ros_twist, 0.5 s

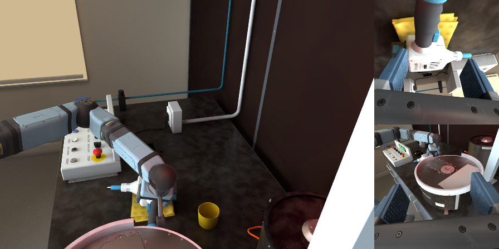R 607 -127 457, -13 99 -7, 99 14 9, 94. L 432 638 150, -40 24 -89, -81 -54 22, 80. Camera 851 80 866, -40 75 -53, 87 49 3

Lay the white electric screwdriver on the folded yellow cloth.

finished: true
